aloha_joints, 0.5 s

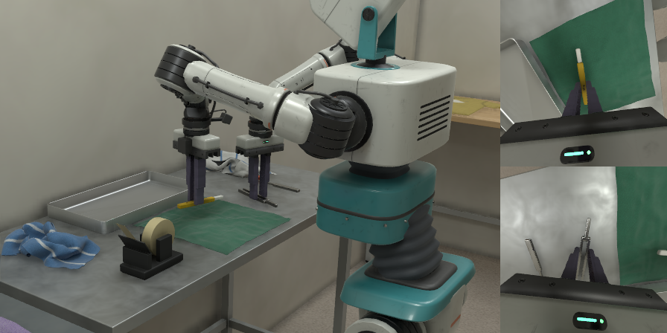R joints 107 34 -126 100 -79 63 -102, 464 -182 836, 0 0 -100, 32 95 0, 22. L joints 106 13 -118 82 -69 69 -42, 496 52 877, -1 0 -100, -97 23 1, 14. Torso joints 335. Base. Camera -536 1354 1446, 53 -80 -28, -82 -57 3
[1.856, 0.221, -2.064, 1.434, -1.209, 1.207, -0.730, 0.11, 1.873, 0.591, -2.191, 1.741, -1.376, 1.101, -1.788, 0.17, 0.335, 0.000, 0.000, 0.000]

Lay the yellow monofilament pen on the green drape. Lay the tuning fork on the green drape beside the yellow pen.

[1.829, 0.150, -2.116, 1.371, -1.191, 1.141, -0.510, 0.07, 1.875, 0.592, -2.190, 1.742, -1.375, 1.103, -1.788, 0.12, 0.334, 0.000, 0.000, 0.000]
